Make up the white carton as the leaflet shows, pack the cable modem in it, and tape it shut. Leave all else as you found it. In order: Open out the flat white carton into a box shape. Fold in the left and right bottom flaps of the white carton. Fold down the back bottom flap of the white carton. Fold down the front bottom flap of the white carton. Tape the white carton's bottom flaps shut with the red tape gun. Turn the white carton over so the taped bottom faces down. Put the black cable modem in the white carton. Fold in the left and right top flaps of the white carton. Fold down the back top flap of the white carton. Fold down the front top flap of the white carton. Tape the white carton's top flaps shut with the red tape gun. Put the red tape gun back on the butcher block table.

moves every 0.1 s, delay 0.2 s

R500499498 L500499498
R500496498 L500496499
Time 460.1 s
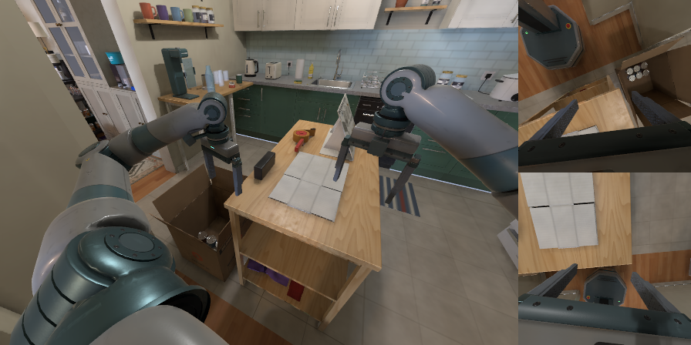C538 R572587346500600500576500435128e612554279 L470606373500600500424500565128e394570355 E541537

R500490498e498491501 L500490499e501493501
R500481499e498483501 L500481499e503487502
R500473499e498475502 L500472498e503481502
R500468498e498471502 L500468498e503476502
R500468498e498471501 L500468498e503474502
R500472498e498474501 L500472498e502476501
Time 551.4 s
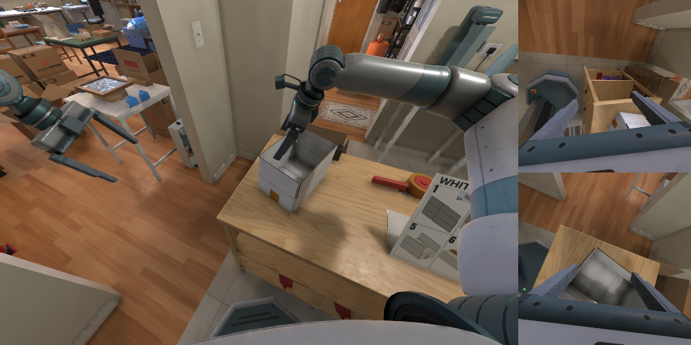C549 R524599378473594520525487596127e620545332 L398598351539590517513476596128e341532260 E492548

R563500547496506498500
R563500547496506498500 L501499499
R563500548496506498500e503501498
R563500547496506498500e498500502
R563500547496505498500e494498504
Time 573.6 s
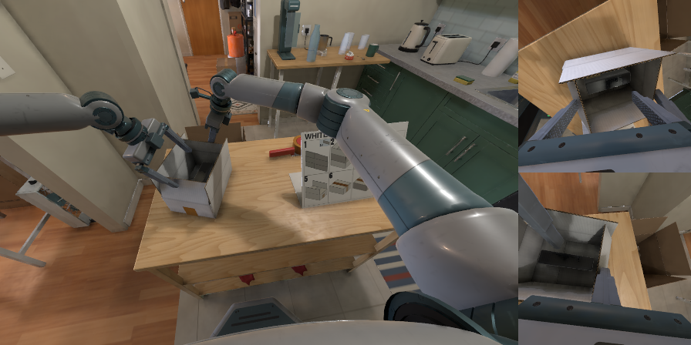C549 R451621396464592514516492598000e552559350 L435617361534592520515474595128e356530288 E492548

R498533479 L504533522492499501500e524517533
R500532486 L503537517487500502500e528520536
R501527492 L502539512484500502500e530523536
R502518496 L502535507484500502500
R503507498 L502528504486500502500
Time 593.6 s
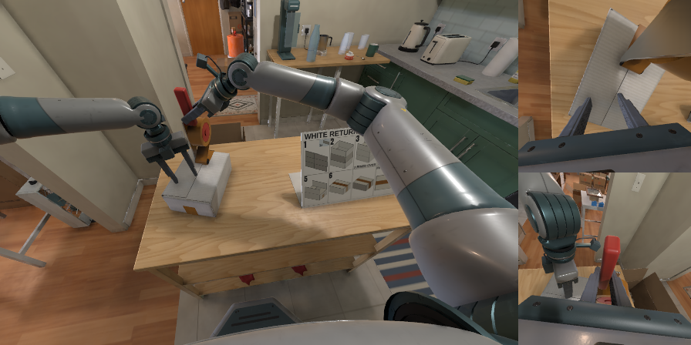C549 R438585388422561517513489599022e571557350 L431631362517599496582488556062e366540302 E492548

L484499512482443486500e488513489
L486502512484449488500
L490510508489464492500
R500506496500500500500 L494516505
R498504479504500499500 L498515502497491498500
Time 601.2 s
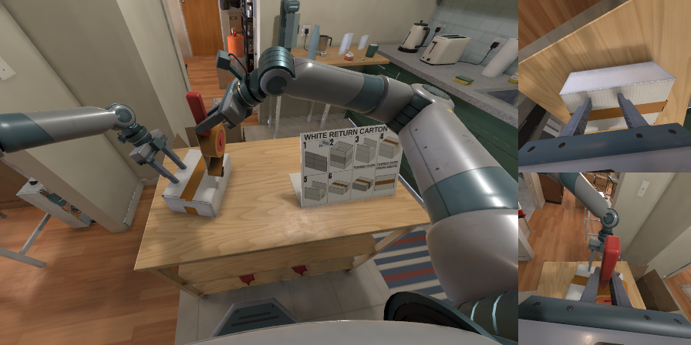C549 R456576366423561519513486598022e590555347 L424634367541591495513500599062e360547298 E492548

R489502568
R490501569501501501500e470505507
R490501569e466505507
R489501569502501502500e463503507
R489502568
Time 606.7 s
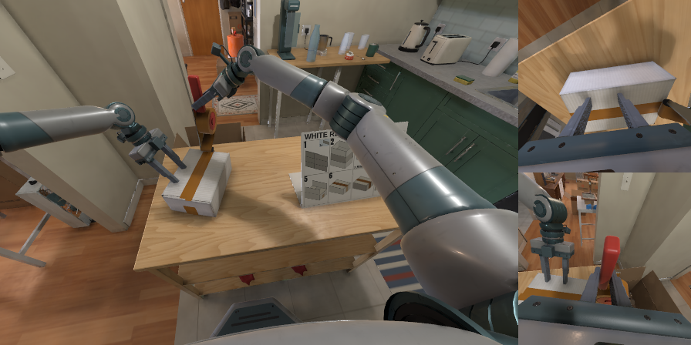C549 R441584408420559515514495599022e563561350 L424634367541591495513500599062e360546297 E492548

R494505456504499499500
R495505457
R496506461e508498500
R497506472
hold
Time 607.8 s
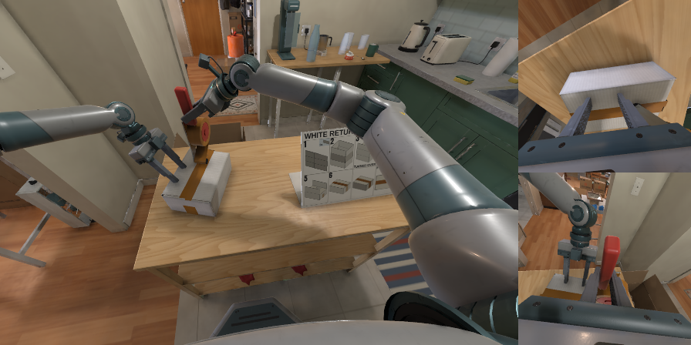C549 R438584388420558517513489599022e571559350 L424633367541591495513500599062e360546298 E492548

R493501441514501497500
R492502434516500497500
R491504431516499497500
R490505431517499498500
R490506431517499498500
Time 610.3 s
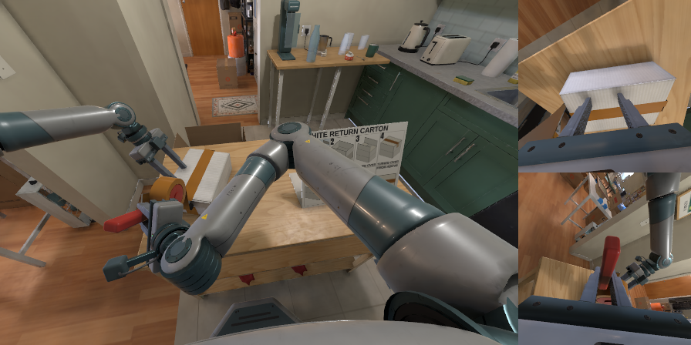C549 R426604310428541556512428568022e523577342 L424634368541591495513500599062e361547298 E492548

hold
hold
R502499503
hold
hold
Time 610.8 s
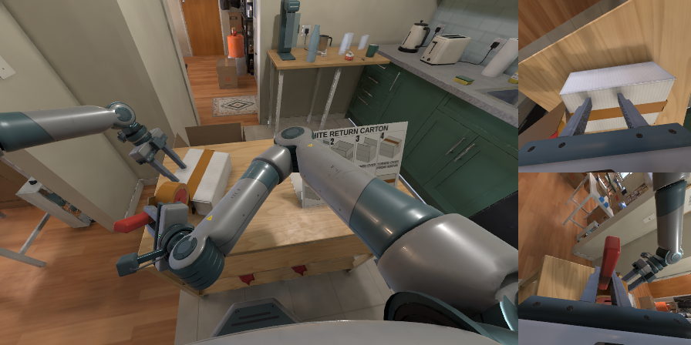C549 R427609311428542555513430571022e525579342 L424634368541591495513500599062e361547298 E492548

R503491513497500500500
R505486522491500501500
R506482530485500503500
R507481532483500503500
R507482531484500504500e546488512
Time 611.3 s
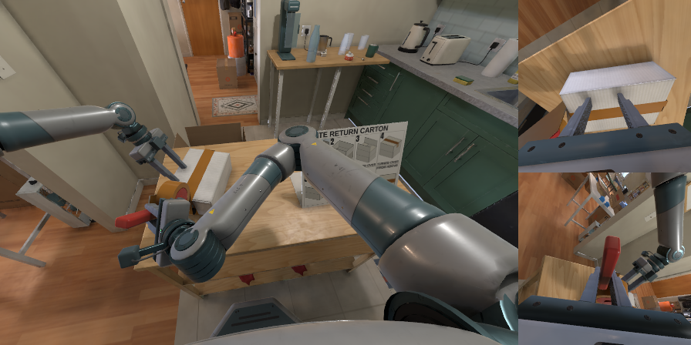C549 R427608313428545552513435575022e529578344 L424634368541591495513500599062e361547298 E492548

R507484529485500503500
R506488523490501502500
R504492517495501501500
hold
hold
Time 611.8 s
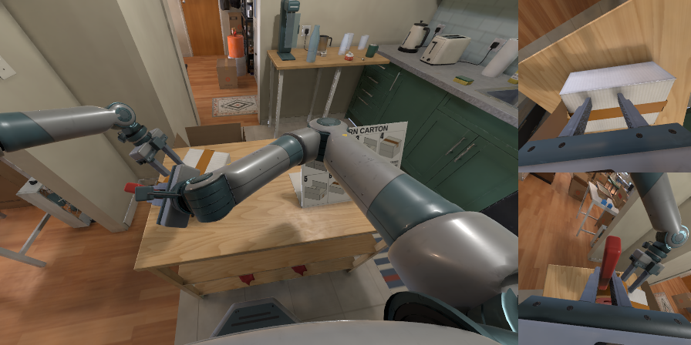C549 R429602323425554538515458589022e547575348 L424634368541591495513500599062e361547298 E492548

hold
hold
R502497499503501500500
R501493493500501500500
R501482492496499501500
R501467495491496501500
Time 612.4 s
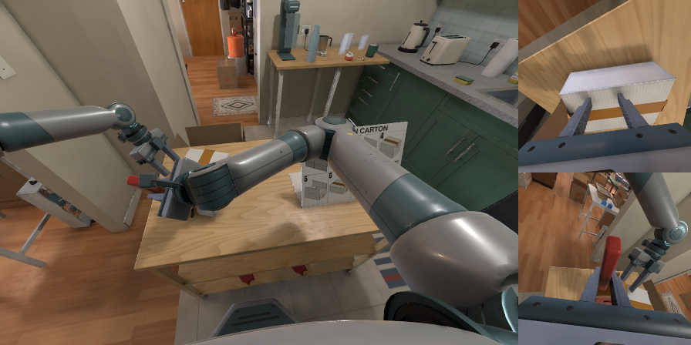C549 R429601324424555536515461591022e549575348 L424634368541591495513500599062e361547298 E492548

R503452504488496502500
R506442515488497503500e526458508
R516443528491499503500
R526450539493499502500
R537463548495500502500
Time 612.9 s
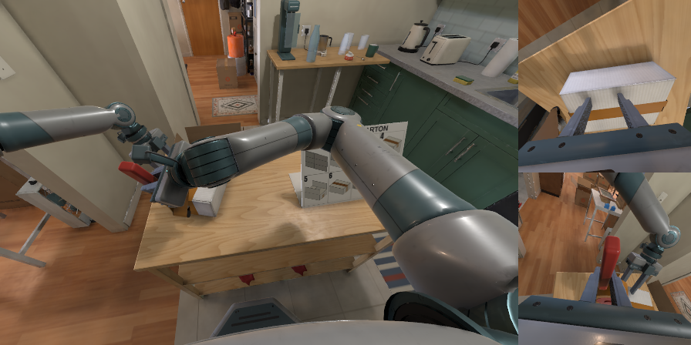C549 R430587325423558526513474596022e554563350 L424634367541591495513500599062e361547298 E492548

R543474554496500502500
R546484557497500501500
R547489559497500501500
R547493559496500501500
R545494556496501501500
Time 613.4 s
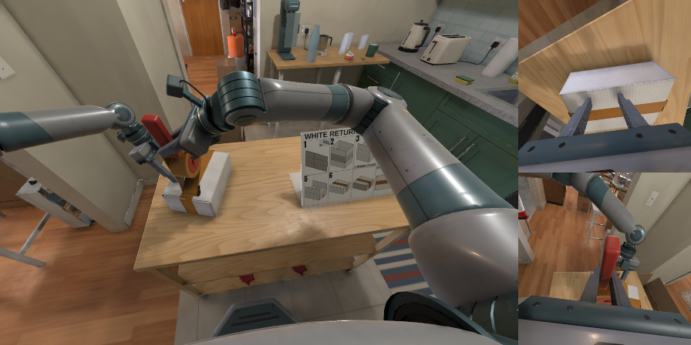C549 R444575344422559521513482598022e578557349 L424634367541591495513500599062e360546298 E492548

R533495541
R520496523
R508498509
hold
hold
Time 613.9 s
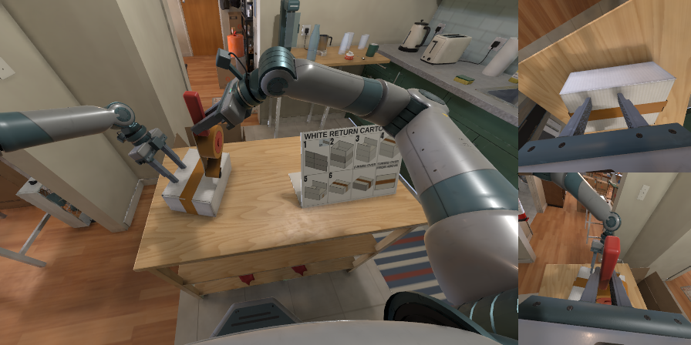C549 R457574361421559519513486598022e591557346 L424634367541591495513500599062e360546297 E492548

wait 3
R500499499
R500500500
hold
R500499500
hold
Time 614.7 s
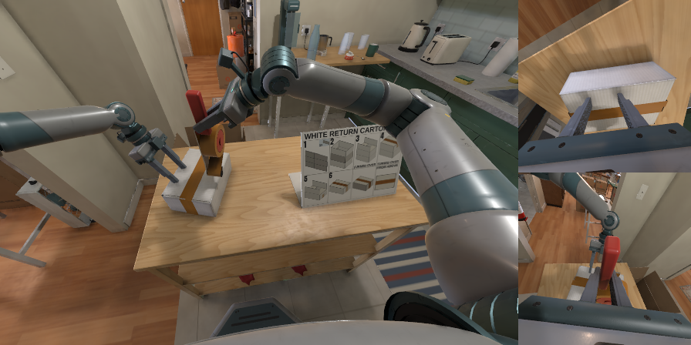C549 R457574362422559519514486598022e592557346 L424634367541591495513500599062e360546297 E492548

hold
R510503519500499492500
R521509538500498483500
R532515554500497476500
R539520557500497474500 L500505498
R543524556501497473500 L500498498
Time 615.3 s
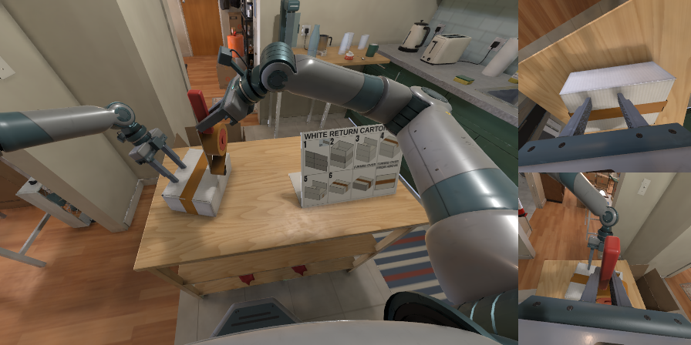C549 R460576369428567518511486598022e590552347 L424634367541591495513500599062e360546298 E492548

R546528553501497473500 L500490498
R548531551501497472500 L500482498
R550533547500497472500e474483505 L501474498
R552536543500497471500 L500471497
R554538540501497471500 L497470494500501500540
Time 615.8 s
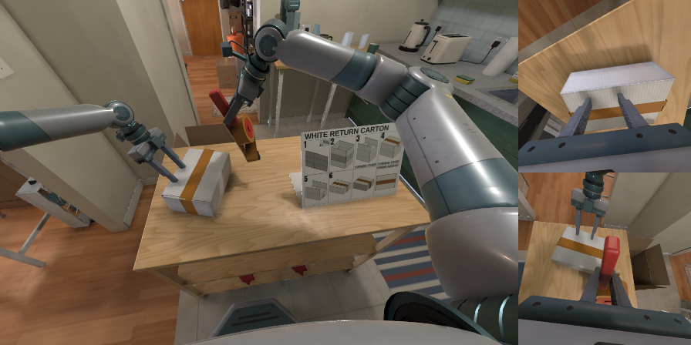C549 R477587390455588514501484599022e583545347 L424631366541591495513500599062e360544296 E492548

R555541538501497471500 L486468487500501500540
R556542536501497471500 L473466478500500500540e483484476
R557543533500497471500 L462464469500500500526
R557544530501497471500 L456462464
R557545527501497471500 L454461462
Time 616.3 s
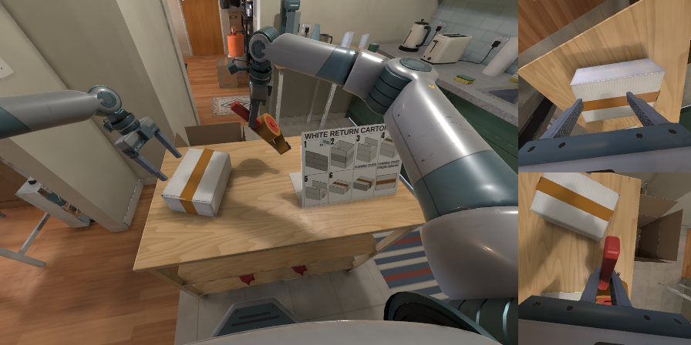C549 R497603405490599512491487599022e573543349 L419619362540591495513500599128e355539288 E492548

R557546526501496471500e465516504 L456463464
R557547524500496470500e460519503 L468473473
R557547524501497470500 L482484484
R557546523501497470500
R554546522501497471500
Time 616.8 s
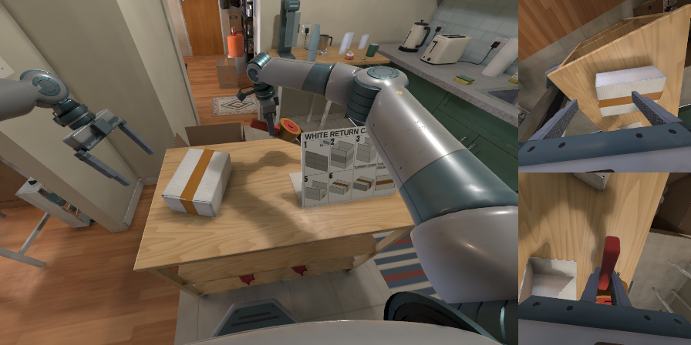C549 R519622417526596512482493598022e562549351 L403606350541591495513499599128e346536273 E492548

R546550517501497476500
R535554511501498481500
R522557506502498488500
R512556502
R505547500
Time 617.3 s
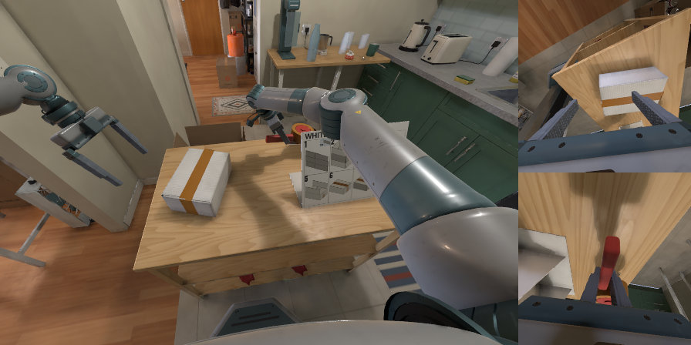C549 R536641424554583512477500597022e549564349 L402605349540591495513500599128e346536272 E492548

R502536498
R502521498
hold
hold
hold
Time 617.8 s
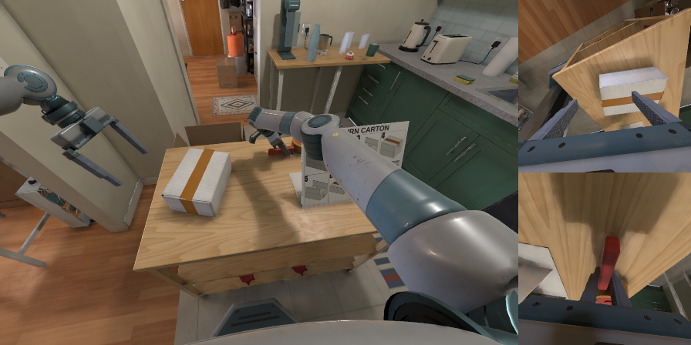C549 R538657425558580514477500597022e542575346 L402605349540591495513500599128e346536272 E492548

hold
R501500498
R501501498500500501538
hold
hold
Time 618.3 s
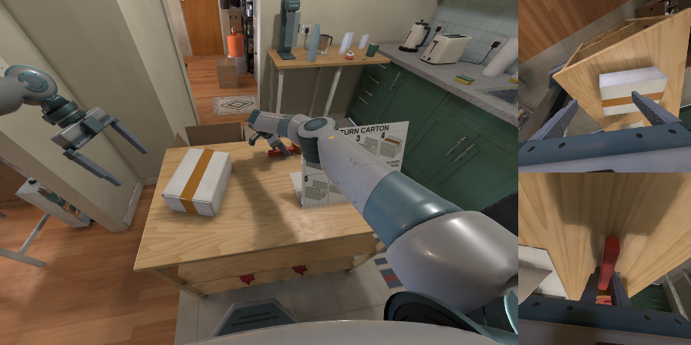C549 R538658425559580514476500597022e541575346 L402605349540591495513500599128e346536273 E492548

R501499498500500501500
R501495498
R501479498e503485503
R501459498500500500540
R499443497500500500540
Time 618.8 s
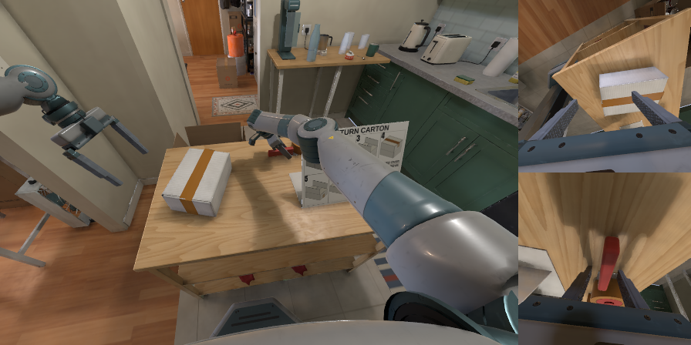C549 R538657425558580514476500597060e542575347 L402605349540591495513500599128e346536273 E492548

R496437496500500501540
R492435495499500501532
R490434495
R489434495e495462502
R489437495
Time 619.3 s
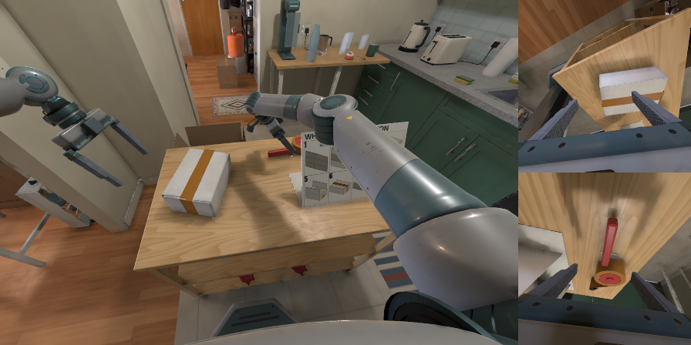C549 R536637425557581514476500597127e548562349 L402605349540591495513500599128e346536273 E492548

R493454496
R496473496
hold
L502499499
hold
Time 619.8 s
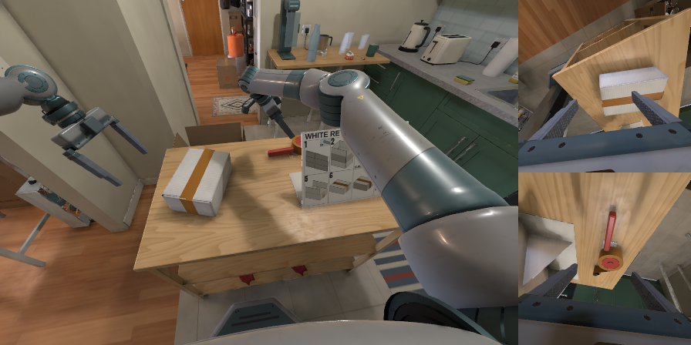C549 R532618424557581514476500597127e549548350 L402605350540591495513500599128e346536273 E492548

hold
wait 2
R502499498
R503498498
hold
hold
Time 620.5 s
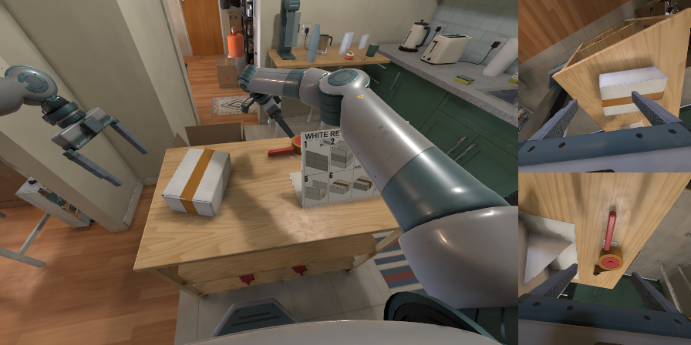C549 R532618423557581513476501597127e549548350 L402605349540591495513500599128e346536272 E492548

hold
hold
hold
R501500498
hold
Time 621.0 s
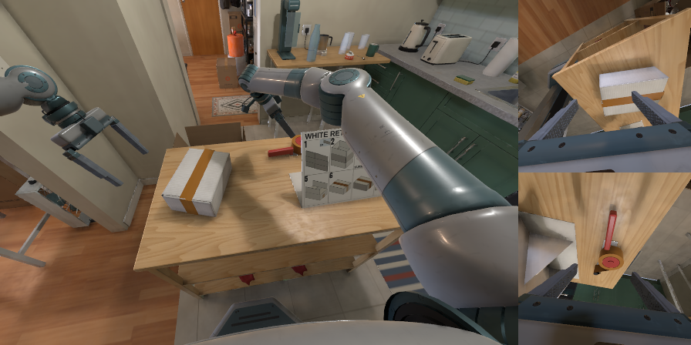C549 R533617423557581513476501597127e549548350 L402605349540591495513500599128e346536272 E492548

hold
hold
hold
hold
hold
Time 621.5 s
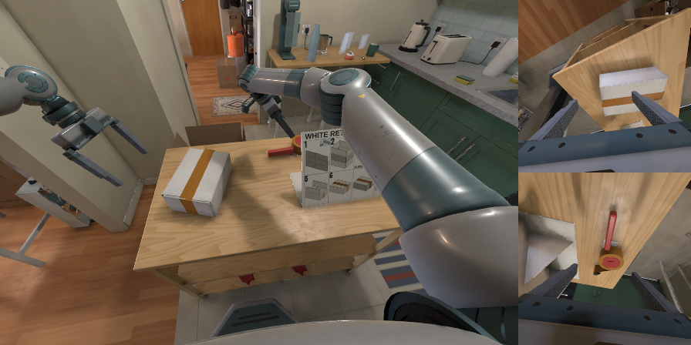C549 R533617423557581513476501597127e549548350 L402605349540591495513500599128e346536272 E492548

done
